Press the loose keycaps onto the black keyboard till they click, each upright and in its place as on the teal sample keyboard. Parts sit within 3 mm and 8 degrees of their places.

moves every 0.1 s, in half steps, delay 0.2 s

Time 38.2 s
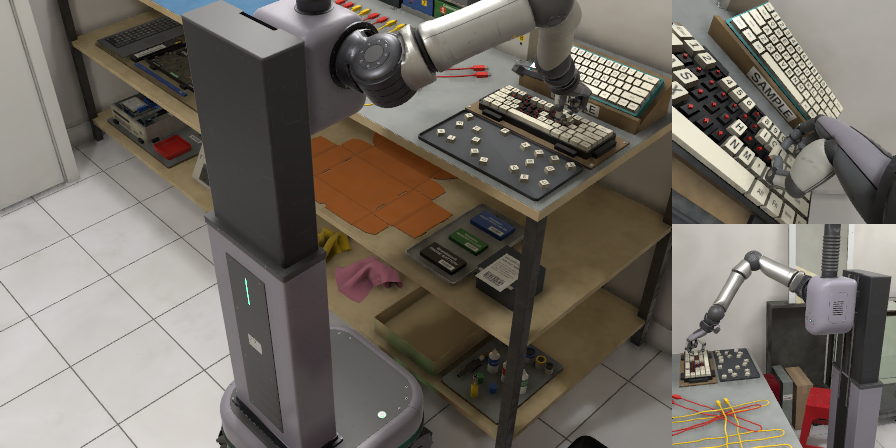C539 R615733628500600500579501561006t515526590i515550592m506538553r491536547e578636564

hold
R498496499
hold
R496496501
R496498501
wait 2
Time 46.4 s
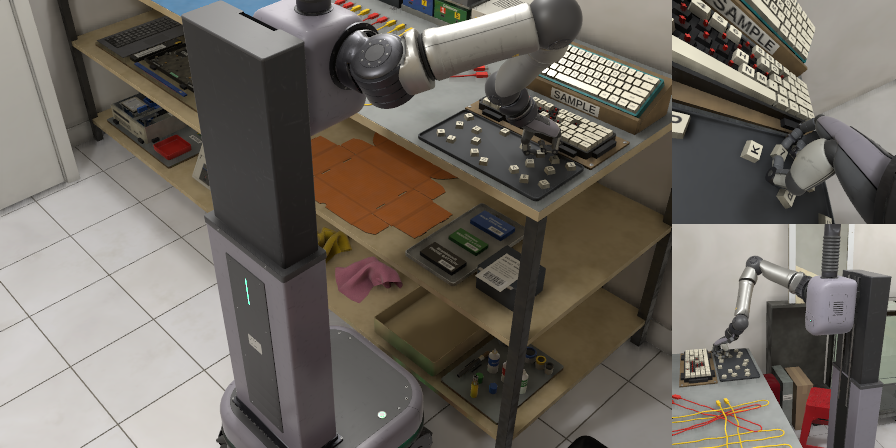C539 R597742608500600500600500507005t514527591i515552592m505537562r492534555e580642556

Rt501503497i501494497m500500497r500500497
Rt501505498
Rt501506498i501494498m500500497
Rm500500497r500500498
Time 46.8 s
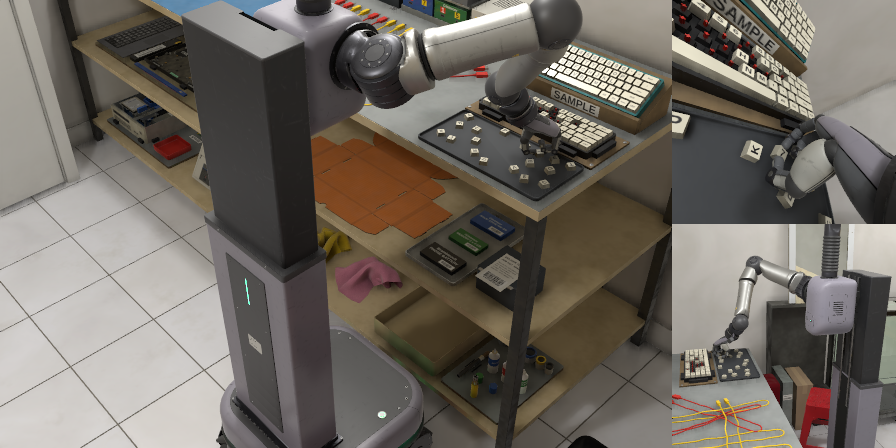C539 R597742608500600500600500507006t515526590i515551591m505537560r492534554e580642556

Rr500500498
Rt500507498m500500497r500500498
Rr500500498
hold
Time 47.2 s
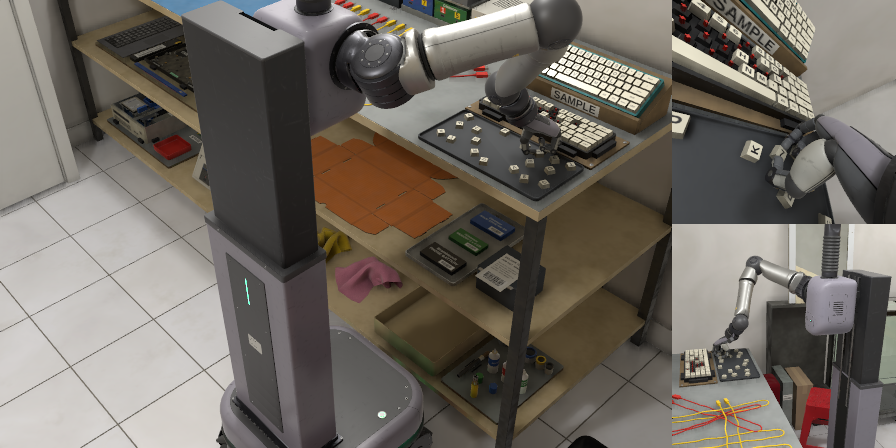C539 R597742608500600500600500507005t515526590i515551591m505537557r492534551e580642556

Ri501494497m500500498r500501498
R498496499
R498490499
R498476499m500501498r500501498
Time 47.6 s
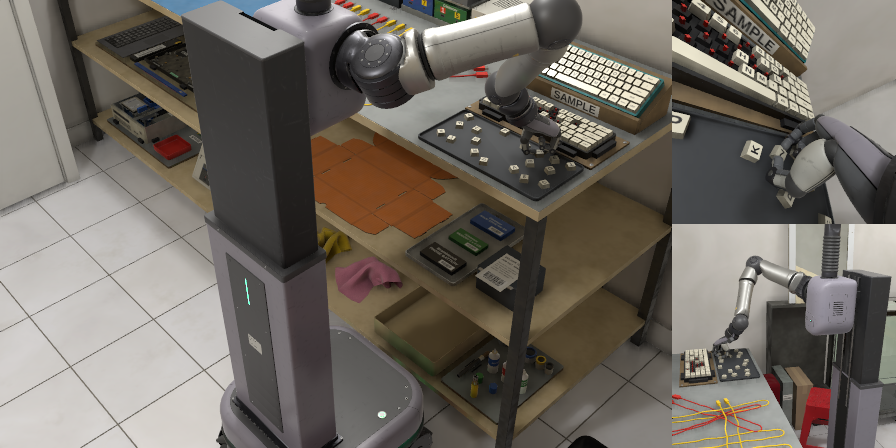C539 R597742608500600500600500507005t515526591i515551592m505537555r492534549e580642556

R501462504500498500500
R508448524500488500500
R519444547500478500500
R535458581500464500500
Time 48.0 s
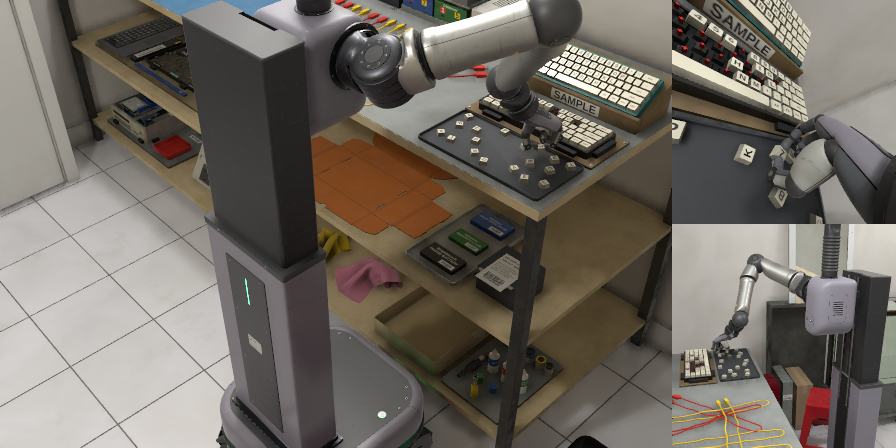C539 R597738608500600500600500508006t515526591i515551592m505538553r492536547e579640555

R545478606500452500500
R552494621500444500500
R554498622500444500500
R548498609502450501500
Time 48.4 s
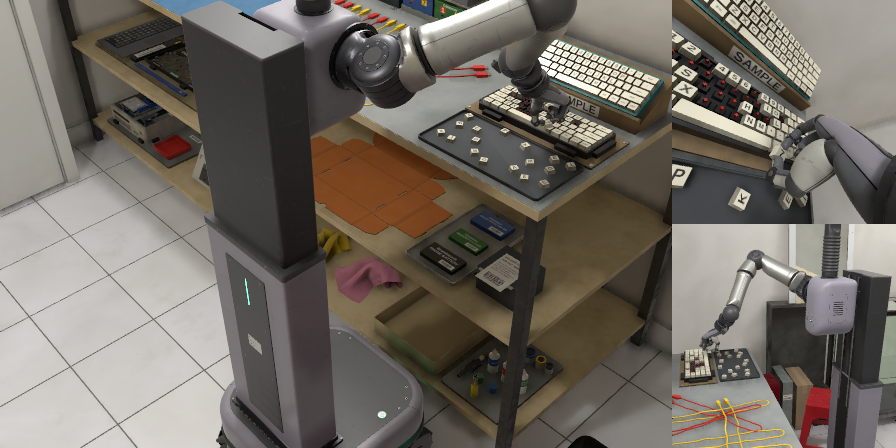C539 R603732622500600500595500530006t515526591i515551592m505538552r492536547e577636559

R539498591502458501500
R526502563503470499500
R515506540501480498500
R506506519
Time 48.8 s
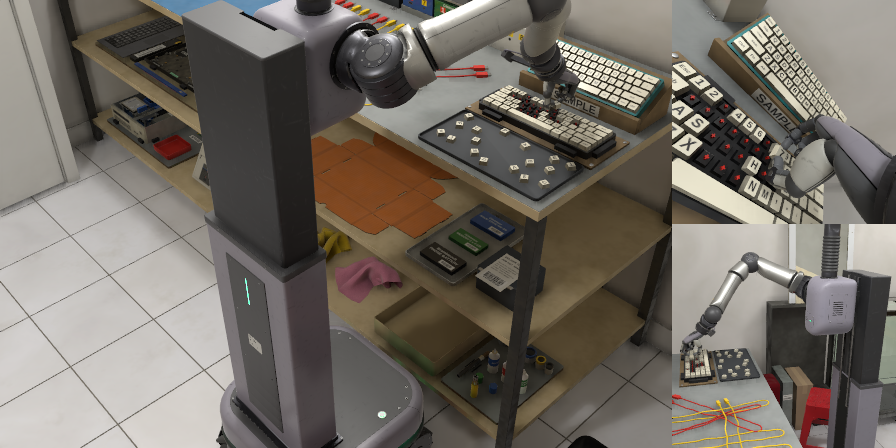C539 R612732641499600500582501557006t515526591i515551592m505538552r492536547e577638572

hold
hold
hold
R496508499
R496516499502502501500
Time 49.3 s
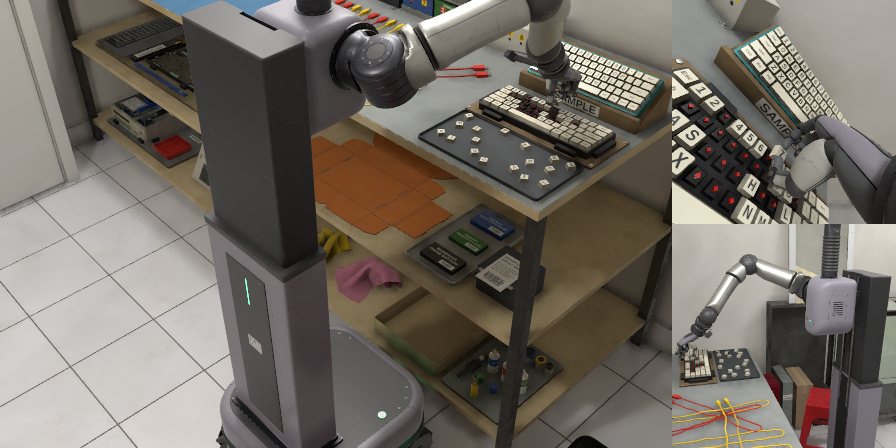C539 R613733644500600500579500562006t515526591i515551592m505538552r492536547e577640576

R496518499
R497514501
R497508501
Rt501505498i501495498
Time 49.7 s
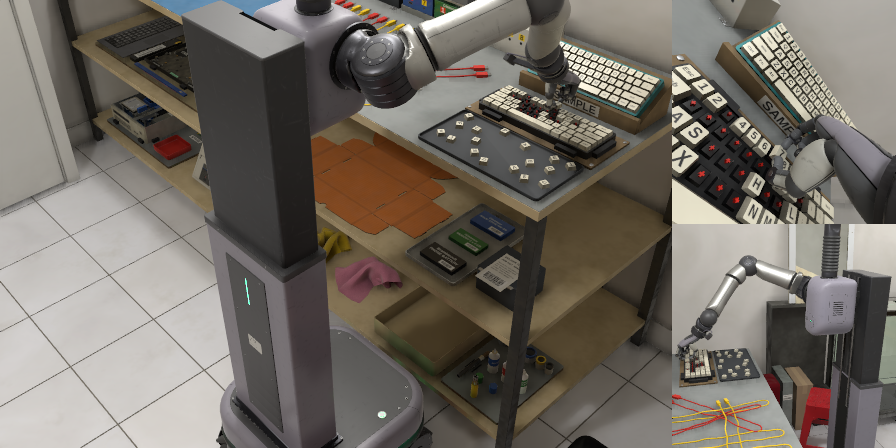C539 R613735644500600500579500561006t515526591i515551592m505538552r492536547e577641576

Rt500502499i500498499
Rt500499500i500501500
R498500499t500498500i500502500
Rt500497500i500503500
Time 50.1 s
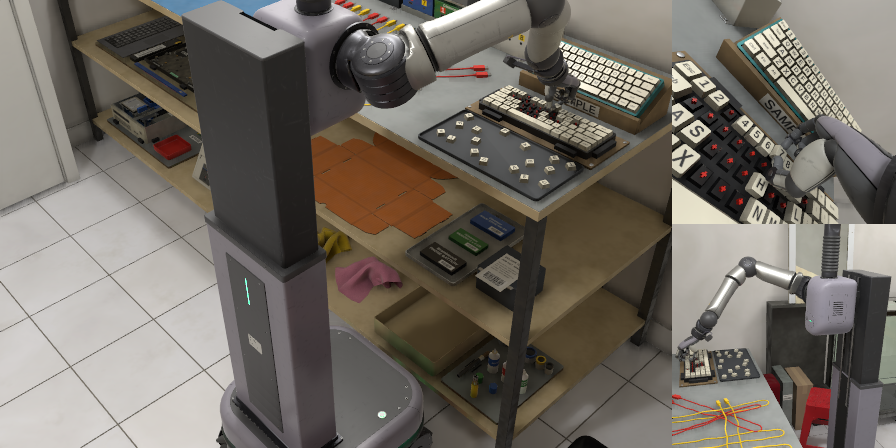C539 R613736644500600501579500561006t515526591i515551592m505538552r492536547e578642576

hold
Rt500499500i500502500m500499503r500499503
Rm500500505r500498505
Rm500500505r500498507
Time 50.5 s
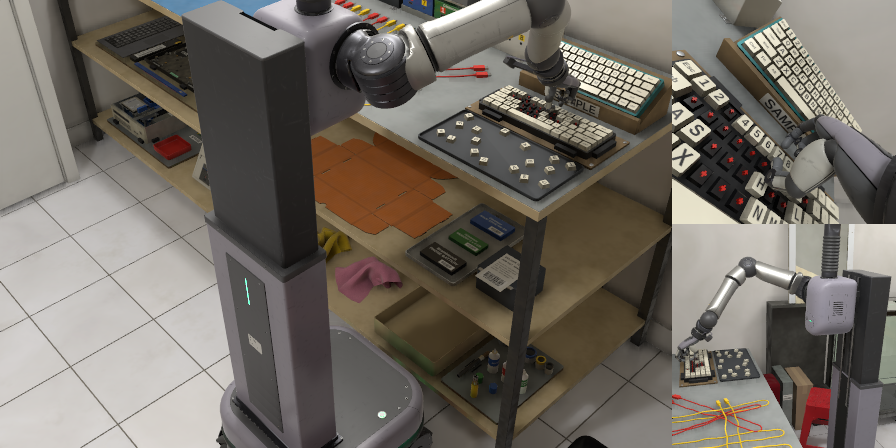C539 R613737644500600501579500561009t515524591i515554592m505538552r492536547e578642576

Rm500500505
Rm500500504r500500504
Rm500499504
R496496501
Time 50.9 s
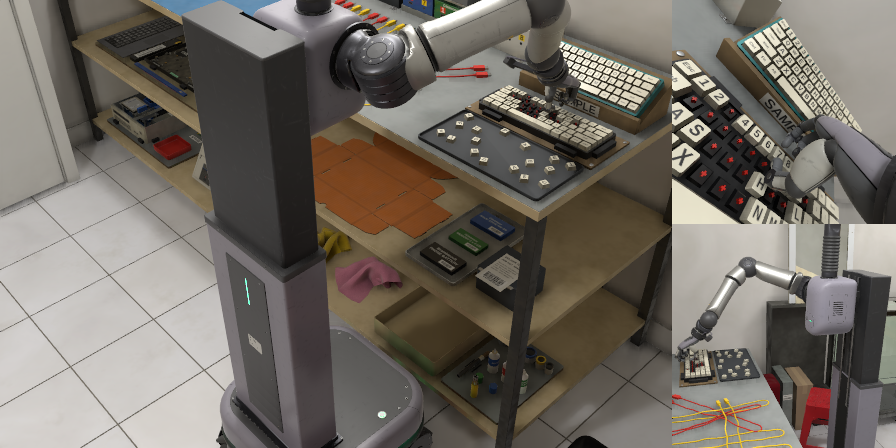C539 R613737644500600501579500561010t515524591i515555592m505537558r492533553e578642576

R496490499498500499500
R496484499t500504500i500496500m500500501
R496486499t500505500i500495500
Ri500495500
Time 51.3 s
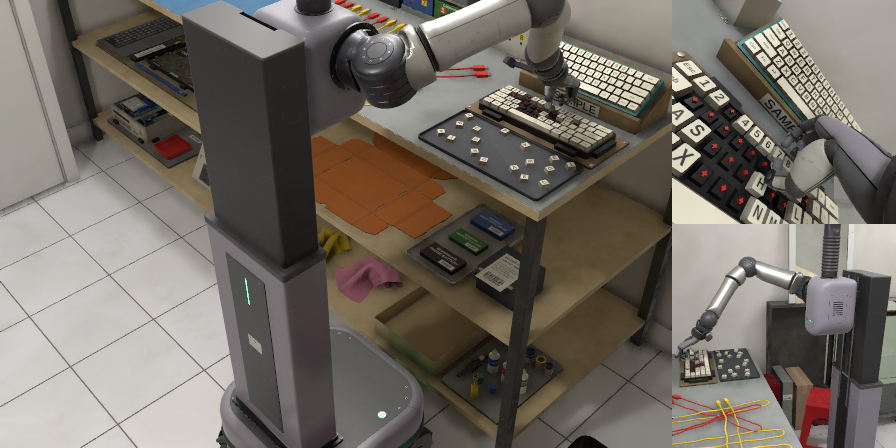C539 R613736644500600500579500561009t515524591i515555592m505536562r492534555e577642576

Ri501496500
hold
Rt500501500i500498500
Rt500499499i500498499
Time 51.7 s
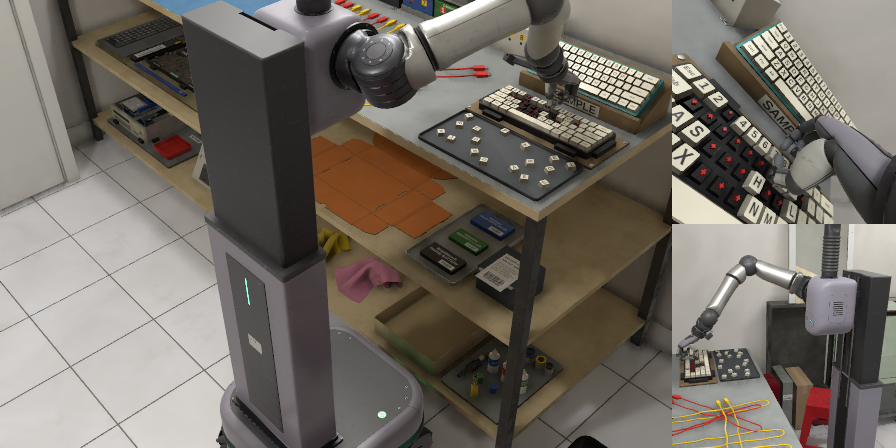C539 R613735644500600500579500561002t515528591i515550592m505536562r492534555e577641576

Rt500499499i500498499m500500499r500500499
Rt500500499i500499500m499500500r500500501
Rt500501500i500499500m500500499r500500499
Rm500500498r500500499
Rm500500501r500500501
Rt500501500m500500499r500500499
Rm500500502r500500501
R498500499t500502500i500501500
hold
R497502501
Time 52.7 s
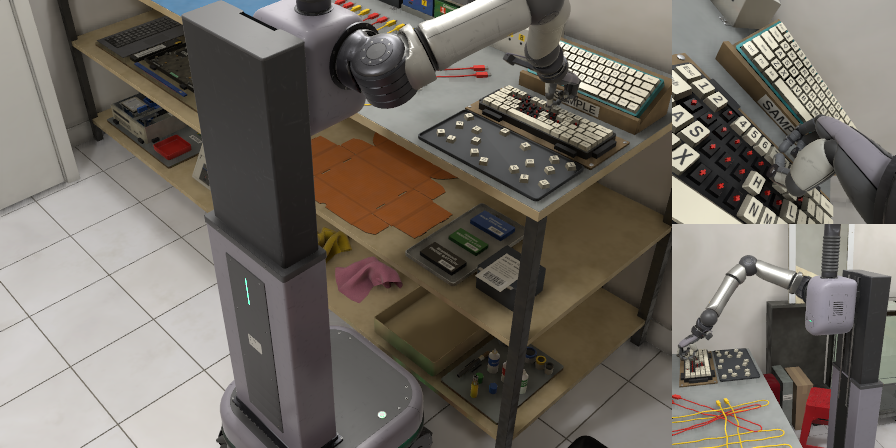C539 R613735644500600500579500561000t515530590i516546591m505536562r492534555e577641576

R497502501
R497502501
R497506501
R497512501
